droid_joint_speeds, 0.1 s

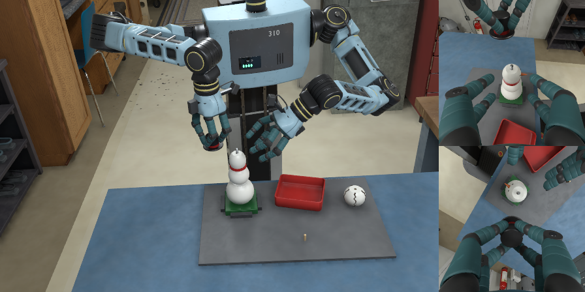R joints -50 131 61 108 -66 86 -156, 445 -208 255, 0 -1 -100, 89 46 0, 9, tips 19 -13 130, 19 12 129, -19 7 129, -19 -7 129. L joints 49 20 -49 104 -99 73 -121, 431 -92 203, -5 -79 -61, -100 7 0, 55, tips 19 36 131, 19 -36 131, -19 -36 131, -19 36 131. Torso joints 761. Camera 1404 -281 863, -83 8 -55, 15 99 -8

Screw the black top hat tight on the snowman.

[-0.09, 0.32, 0.11, 0.09, 0.07, -0.19, -0.12, 1.00, 0.000, 0.000, 0.000, 0.000, 0.000, 0.000, 0.000, 0.000, 0.000, 0.000, 0.000, 0.000, -0.28, 0.58, 0.37, 0.33, 0.38, 0.01, -0.24, 0.50, 0.000, 0.000, 0.000, 0.000, 0.000, 0.000, 0.000, 0.000, 0.000, 0.000, 0.000, 0.000, 0.000]
